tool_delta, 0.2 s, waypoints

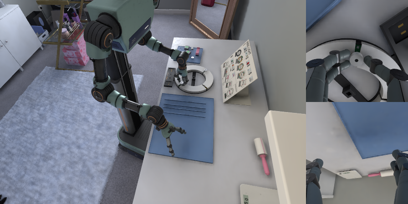R 61 984 509, 49 83 -26, 46 0 89, 126, tips 0 -75 146, 12 74 147, -12 74 147. L 138 1074 1072, 0 100 0, -65 0 76, 25, tips 0 22 145, 12 -20 147, -12 -20 146. Base. Camera 1121, -6 77 64, 100 8 0

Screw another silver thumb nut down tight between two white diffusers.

R500500500500500501500t500500500i500500500m500500500 L501499500500500397499t500500500i500501500m500499500 B500500500
